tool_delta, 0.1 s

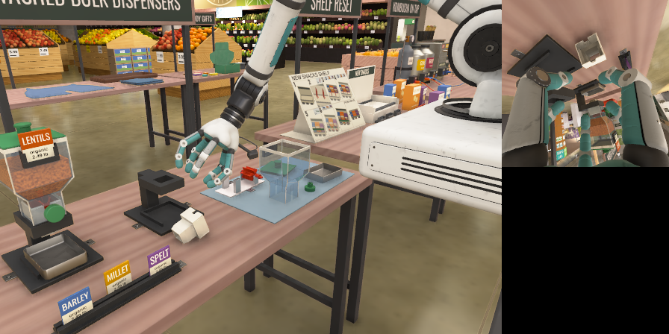R -138 334 840, -55 76 -34, -47 -62 -63, 76, tips 0 -46 147, 44 -14 147, 27 37 147, -27 38 146, -44 -14 147. Base. Camera 480, 0 36 93, 100 1 0

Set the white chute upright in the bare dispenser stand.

R520493511493508512501t500500500i500500500m499500500r501499500l501500500
